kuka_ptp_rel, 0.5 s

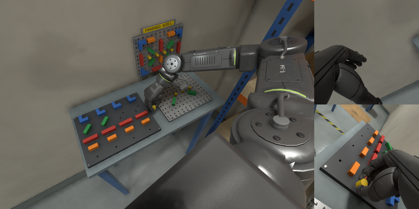R joints 71 75 -93 107 115 -50 -67, 416 -274 960, -1 0 -100, 15 99 0, 7, tips 13 30 104, 20 50 105, 5 49 106, -9 35 47, -18 34 43. L joints 143 61 -128 129 81 -67 67, 460 220 1209, 0 0 -100, -100 0 0, 81, tips 13 10 103, 18 -89 104, 3 -90 105, -11 -90 102, -24 -88 86. Torso joints 817. Base. Head -38 53. Camera 111 -47 1479, 47 -37 -80, -62 -78 0

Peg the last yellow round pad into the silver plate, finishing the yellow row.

R: PTP_REL {A1 -0.82, A2 -1.31, A3 -0.51, A4 -17.59, A5 9.80, A6 -7.36, A7 -17.79}
R: GRIP(0.0)
R: SET_thumb({thumb_x 0.9, thumb_y 4.8, thumb_z -1.9})
R: SET_index({index_x -1.0, index_y -1.4, index_z -1.0})
R: SET_middle({middle_x -0.3, middle_y -1.5, middle_z -1.0})
R: SET_ring({ring_x 0.2, ring_y 1.0, ring_z -0.8})
L: PTP_REL {A1 -0.11, A2 0.04, A3 -0.08, A4 0.06, A5 -0.19, A6 0.09, A7 0.09}
SET_torso({t1 1.0})
